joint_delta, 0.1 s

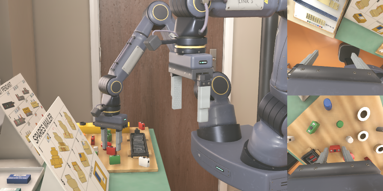R joints -1 33 -7 108 -25 40 -28, 444 -244 43, 0 0 -100, 68 -74 0, 46. L joints 6 14 -2 74 -19 90 -9, 449 369 317, 0 0 -100, 0 -100 0, 110. Torso joints 486. Base. Camera 841 1131 523, -35 -92 -20, -93 36 0

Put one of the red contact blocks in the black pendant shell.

R500503499500499498501460 B500500500
